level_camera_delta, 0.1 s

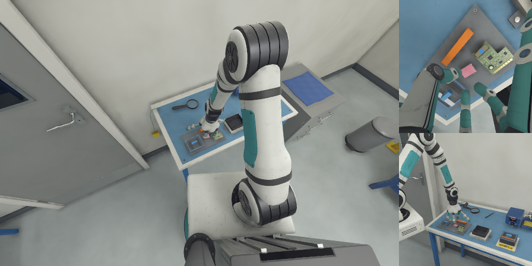R 47 826 476, -8 99 7, 27 9 -96, 31, tips 0 -24 147, 113 -37 129, 14 19 146, -13 19 146, -113 -37 129. Camera 902, 0 87 49, 100 0 0

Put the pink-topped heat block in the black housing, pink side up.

R500504499500500500501t500500500i500500500m500500500r500500500l500500500
